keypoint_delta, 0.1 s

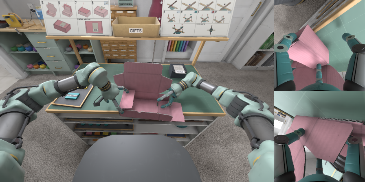R 138 494 400, -85 41 -34, 37 0 -93, 87, tips 0 -52 146, 40 31 147, -45 26 146. L -108 476 374, 26 95 16, -96 22 19, 135, tips 0 75 146, 65 -37 147, -66 -40 146. Base. Head 0 46. Camera 545, 0 72 69, 100 0 0

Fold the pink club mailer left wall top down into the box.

R501520499487493526511505476t500502501i555495484m500500500 L498504501506498500496501495t500501500i497498500m501502501 B500500500
